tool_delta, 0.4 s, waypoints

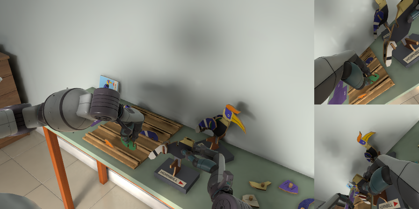R 115 559 639, -75 1 67, 66 14 74, 1, tips 21 44 153, 34 64 155, 9 68 154. L -99 590 747, -17 97 18, -61 4 -79, 1, tips 22 -46 153, 34 -67 155, 10 -68 154. Base. Camera 697, 1 51 86, 100 -1 0

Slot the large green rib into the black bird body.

R500500500500500500499t502516495i497490496m499494497 L535481418513505554499t502484495i498509497m499507497 B500500500
